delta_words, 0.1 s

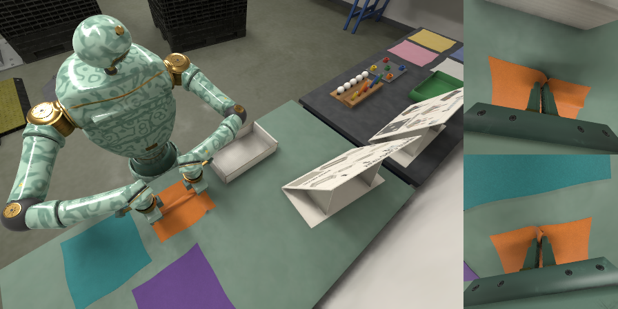R -283 803 264, 0 100 0, -60 0 80, 7. L -135 804 373, 0 100 0, 61 -1 -79, 5. Base. Camera 818, 0 82 57, 100 0 0

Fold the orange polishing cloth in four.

R down 4 near 1 tipaway 0 close 1 L down 4 tipaway 0 close 1 B500500500
